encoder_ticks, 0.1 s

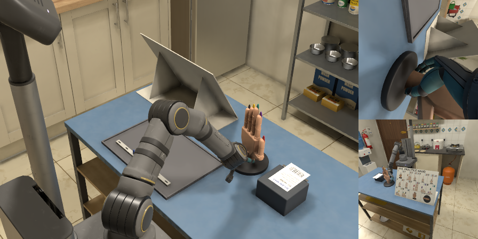R joints -27 53 -25 97 -44 -41 -19, 633 124 33, 75 -17 -64, 22 97 0, 48, tips 13 7 105, 19 67 105, 5 69 105. Torso joints 574. Base. Camera -349 -677 1111, 52 61 -59, 76 -65 0
1737,2646,1761,3153,1544,1586,1836,48,13,7,105,19,67,105,5,69,105,574,0,0,2048

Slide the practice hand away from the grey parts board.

1741,2655,1763,3137,1537,1594,1845,34,13,30,101,19,62,105,4,54,102,574,0,0,2048
